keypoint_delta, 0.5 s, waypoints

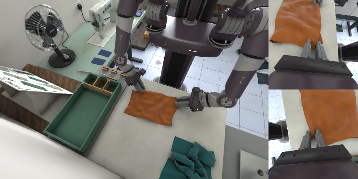R 16 639 416, 44 86 -27, -40 -8 -91, 20. L 212 638 327, -69 67 28, 43 6 90, 21. Base. Camera 657, -3 84 54, 100 4 0

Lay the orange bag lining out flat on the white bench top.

R483503458525482556529505566 L483501465518484539524508550 B500500500
